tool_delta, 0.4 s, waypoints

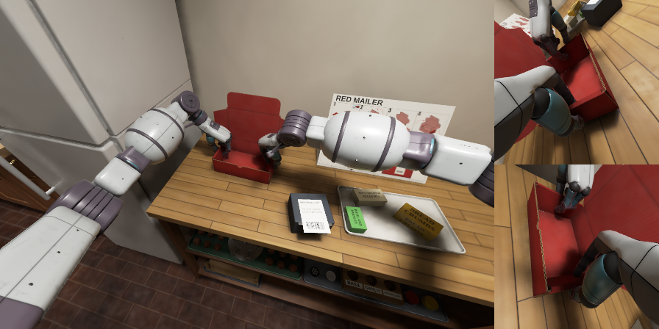R 98 537 565, 17 98 6, -54 4 84, 11, tips 18 34 152, 24 74 152, 9 56 78. L -111 554 644, 3 99 12, -99 1 16, 0, tips 21 -44 153, 25 -68 152, 9 -57 75. Base. Head -2 44. Camera 595, 0 70 72, 100 0 0

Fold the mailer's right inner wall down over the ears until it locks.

R499504509502499471489t505526493i502487497m500500500 L502500516501502500500t503475490i502513494m500501504 B500500500
